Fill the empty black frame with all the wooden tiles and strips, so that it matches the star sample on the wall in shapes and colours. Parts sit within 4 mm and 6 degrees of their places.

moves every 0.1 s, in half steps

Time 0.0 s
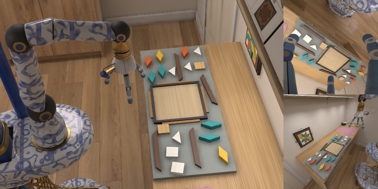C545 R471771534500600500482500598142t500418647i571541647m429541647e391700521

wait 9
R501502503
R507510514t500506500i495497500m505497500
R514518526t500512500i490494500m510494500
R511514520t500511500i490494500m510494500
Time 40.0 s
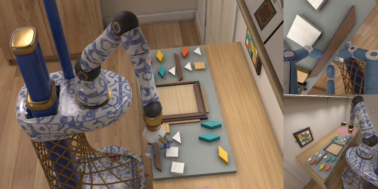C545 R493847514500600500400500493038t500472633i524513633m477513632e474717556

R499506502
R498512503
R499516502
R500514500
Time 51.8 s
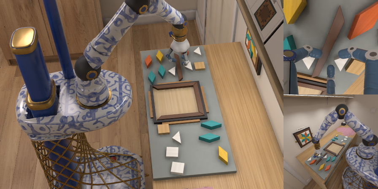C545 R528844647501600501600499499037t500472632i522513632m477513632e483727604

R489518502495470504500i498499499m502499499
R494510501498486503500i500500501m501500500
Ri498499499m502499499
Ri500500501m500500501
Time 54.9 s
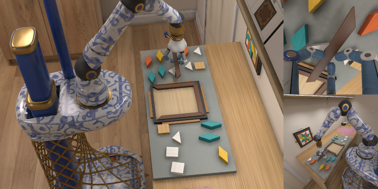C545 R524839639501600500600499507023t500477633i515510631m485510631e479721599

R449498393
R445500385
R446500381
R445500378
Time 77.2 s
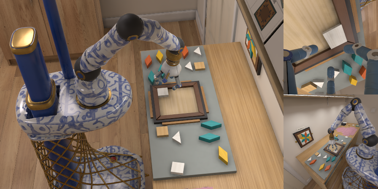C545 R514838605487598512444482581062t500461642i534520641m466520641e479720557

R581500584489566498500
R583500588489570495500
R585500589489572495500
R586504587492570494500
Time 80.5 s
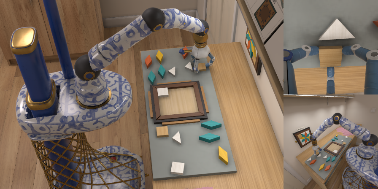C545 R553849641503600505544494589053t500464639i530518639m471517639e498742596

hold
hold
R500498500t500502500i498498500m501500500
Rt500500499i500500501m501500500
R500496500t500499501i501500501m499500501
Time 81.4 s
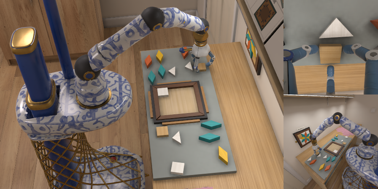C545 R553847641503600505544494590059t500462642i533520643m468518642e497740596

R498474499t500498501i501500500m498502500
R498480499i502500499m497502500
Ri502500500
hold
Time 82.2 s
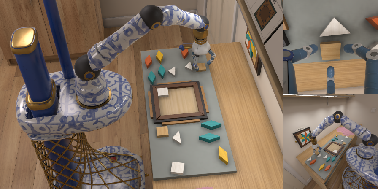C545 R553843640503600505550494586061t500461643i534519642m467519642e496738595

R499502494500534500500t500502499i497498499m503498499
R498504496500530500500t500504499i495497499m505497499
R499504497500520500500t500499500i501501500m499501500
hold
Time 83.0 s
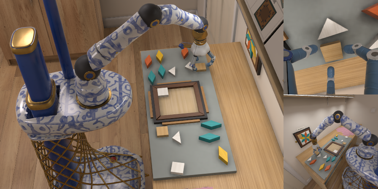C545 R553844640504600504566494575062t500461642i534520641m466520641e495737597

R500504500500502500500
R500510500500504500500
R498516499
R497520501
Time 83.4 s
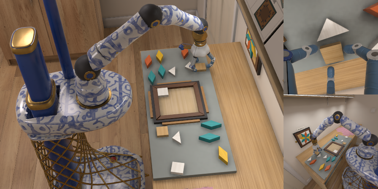C545 R553846640504600504567494574062t500461642i534520641m466520641e495738597

R497518501
R500514500
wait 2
Rt500502498i498499497m502499497
Rt500505493i496498494m504497494
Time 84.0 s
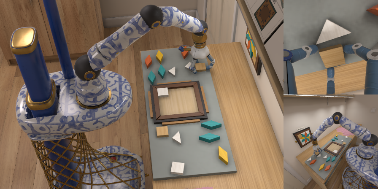C545 R553849640504600504567494574061t500461641i533519641m467519641e496740598

Ri496498494
Rt500503496i496498494m504498494
Rt500501503i498498501m502499501
Rt500502504i496496501m504498501
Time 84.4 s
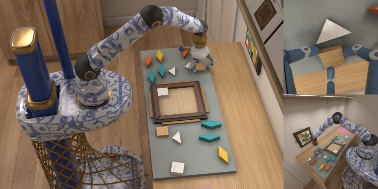C545 R553849640504600504567494574054t500464637i530518635m470517635e496740598

R500498500m503498502
R500490500t500505497i495496497m504497498e498496492
R497478498t500506496i496497497e495488489
R493464486e487474484
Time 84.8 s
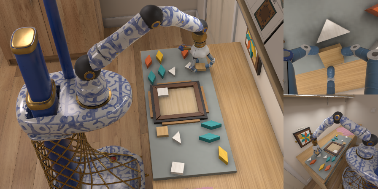C545 R553847640504600504567494574052t500464639i529516636m471517637e495738597

R486458471e480464477
R474466442t500504499i497497499e474454460
R464478415m503496498e468448447
R454490389500498500500e466446436
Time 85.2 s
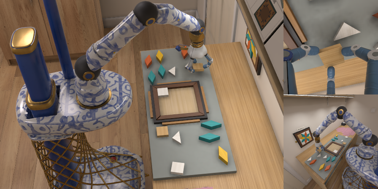C545 R548840628505600504567493574052t500464638i529517636m471517636e490729589

R448500377
R449508383499498502500
R457512400
R468512430
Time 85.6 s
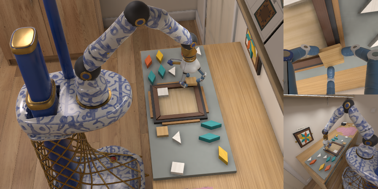C545 R537841605505600505566493575052t500464638i529517636m471517636e483721576

R480510455
R490506479
hold
Rt500505498i498497499
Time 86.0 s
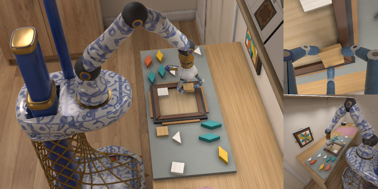C545 R534842599505600504566494575052t500464638i529517636m471517636e482720574

hold
hold
R498504499505500496500
R498508499511500491500
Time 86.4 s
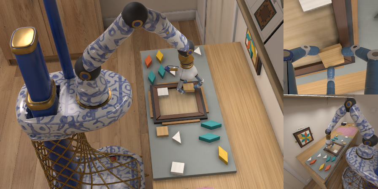C545 R534843599505600505566493575052t500464638i529517636m471517636e482719573

R497508498514500490500m502496499
R498508496514500490500
R499510497
R500510500504500498500
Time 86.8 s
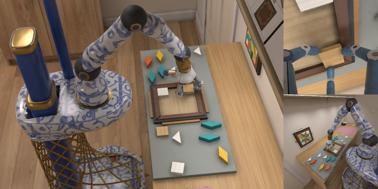C545 R534845599512598514565482574052t500465638i529517636m471517636e481719569

R501510503
R500510500
R502508501
R503504502
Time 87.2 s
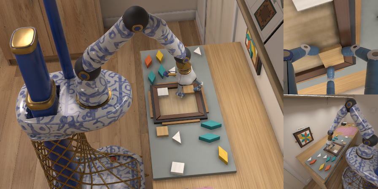C545 R534847599512598514565482574052t500465638i529517636m471517636e483721568

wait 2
Rt500503499i499498499m502497499
Rt500501500i499499500m501499500
R500496500t500500501i500500501m500500501
R500492500t500499502i501501502m499501502
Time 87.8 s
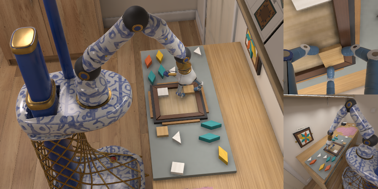C545 R535847599512598514565482574053t500464638i529517636m470517636e483721569

R500490500t500499502i502501503m498501503
R500488500t500498503i503502504m497502504
R500482500t500497502
R498474499500502500500t500498502
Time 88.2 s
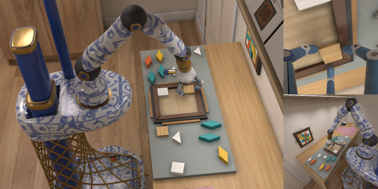C545 R535843599512598514565482574060t500461642i532519641m467519641e481719568

R492468490499508502500i501501501m499501501
R485468475501518503500t500501500
R472478449500538507500t500500499i501501500
R459490426500556510500
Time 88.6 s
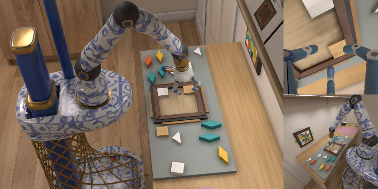C545 R530838592511599512579484559061t500461642i533520641m467519641e474714567

R446498408499570512500i501500500m499500500
R440500396498580513500
R437500390497586512500
R437500390496586509500
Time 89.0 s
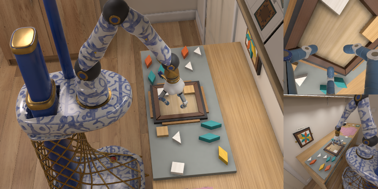C545 R517838570509599505599491506062t500460641i534519641m466519641e466710566

R437502390494586508500
R439506391494584508500
R443516399494578505500
R452526414495566504500
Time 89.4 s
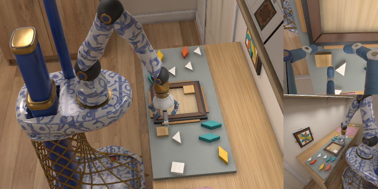C545 R505840548506600498586494450063t500460641i534519641m466519641e461708564

R465526438496548502500
R479520459496530502500
R489512480496514502500
R496504495497504501500
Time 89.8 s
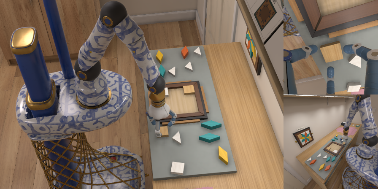C545 R501844541504600496575494434063t500460641i534519641m466519641e464709561

R500500500
hold
hold
R500504500
R500510500
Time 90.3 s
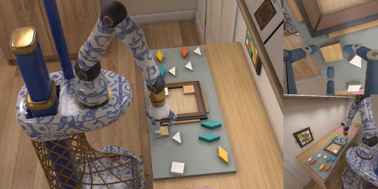C545 R501844541504600495575494434063t500460641i534519641m466519641e464710561

R500516500
R500520500
R500518500
R500514500
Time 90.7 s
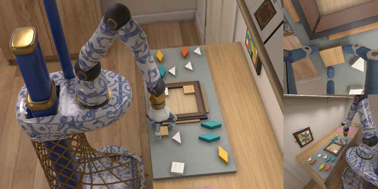C545 R501848541504600495575494434063t500460641i534519641m466519641e468712560

hold
hold
hold
Rt500504496i496498494m504498494
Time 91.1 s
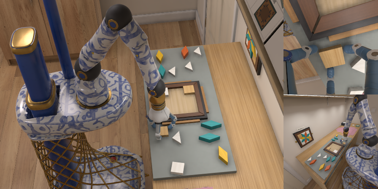C545 R501849541504600495575494434062t500460641i534519641m466519641e468712560

R498500499t500506494
Ri496498494m504498494
Rt500502499i499500500m501500500
Rt500501503i496497501m504498501
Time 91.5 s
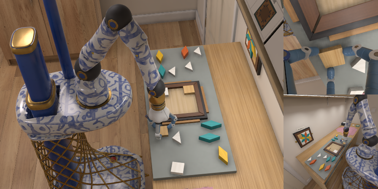C545 R501849541504600495575494434055t500464637i531518636m470518636e468712560

Rt500502503i495496500
Rt500503501i494496498m505497498
Rt500505498i495497497
R500500500
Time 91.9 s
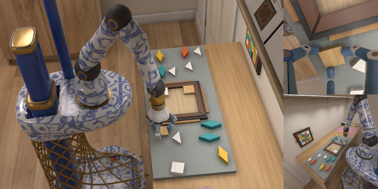C545 R501849541504600495575494434052t500464640i528517636m471517636e468712560

R500490500i497498498
R502476501500502500500i497497499m504497499
R501464506500510500500
R502460511500520500500
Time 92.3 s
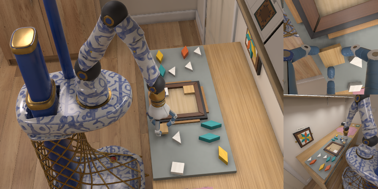C545 R501843541504600495572494431052t500464639i529517636m471517636e465710562

R506470523502538501500
R510482536502556501500
R513492545502572501500t500504498m503496498
R514496551502580501500
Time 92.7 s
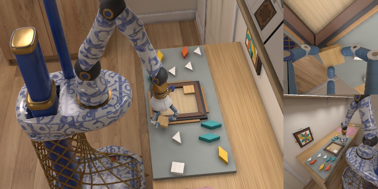C545 R503840549502600495536495407052t500464638i529517636m471517636e463708570

R513500552502584501500
R514500553500586500500e510504538
R513502552500586500500e509506540
R512502554500586500500e511508544
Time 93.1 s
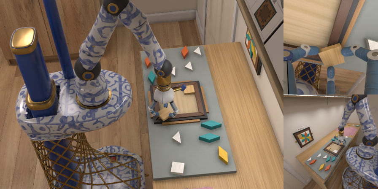C545 R505840559499600495483495402052t500464638i528517636m471517636e465709579

R512506549499578502500e514510543
R511510541497566501500
R507510529498546499500
R505508518500530500500t500505499i498497499m502496499
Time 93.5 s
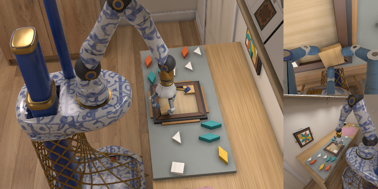C545 R508842568496600495438494422052t500464638i528517636m471517636e468711587

R503504507500514500500
hold
hold
hold
R500500500
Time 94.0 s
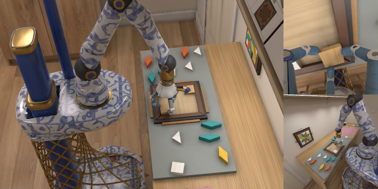C545 R508842569496600495435494425052t500464639i529516636m470517637e469711588

R499504502495502504500
R501508503492502509500
R502510504489504512500
R502510501489504509500
